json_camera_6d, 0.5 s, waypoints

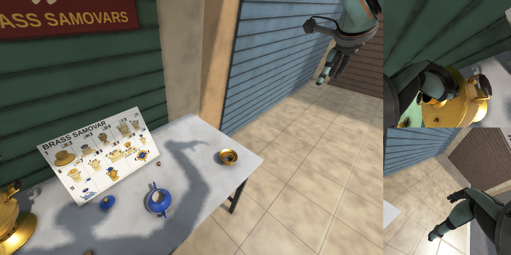R 387 -142 439, -1 77 63, 81 -37 46, 81, tips 13 -10 103, 18 89 104, 3 90 105. L -633 190 464, -1 77 63, 93 24 -27, 29, tips 13 -19 104, 20 -60 105, 6 -60 105. Base. Camera 691, 1 -78 -63
{"right": {"position": [0.387, -0.142, 0.439], "rotation": [-0.587, -0.516, 0.624, 0.810, -0.367, 0.458], "gripper": 0.081, "thumb": [0.013, -0.010, 0.103], "index": [0.018, 0.089, 0.104], "middle": [0.003, 0.090, 0.105]}, "left": {"position": [-0.633, 0.190, 0.464], "rotation": [0.360, -0.588, 0.724, 0.933, 0.239, -0.270], "gripper": 0.029, "thumb": [0.013, -0.019, 0.104], "index": [0.020, -0.060, 0.105], "middle": [0.006, -0.060, 0.105]}, "base": [0.000, 0.000, 0.000]}

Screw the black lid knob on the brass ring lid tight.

{"right": {"position": [0.387, -0.142, 0.438], "rotation": [-0.589, -0.516, 0.622, 0.808, -0.366, 0.462], "gripper": 0.081, "thumb": [0.013, -0.010, 0.103], "index": [0.018, 0.089, 0.104], "middle": [0.003, 0.090, 0.105]}, "left": {"position": [-0.633, 0.190, 0.463], "rotation": [0.361, -0.587, 0.724, 0.932, 0.238, -0.272], "gripper": 0.019, "thumb": [0.013, -0.024, 0.104], "index": [0.020, -0.055, 0.105], "middle": [0.006, -0.055, 0.105]}, "base": [0.000, 0.000, -0.001]}
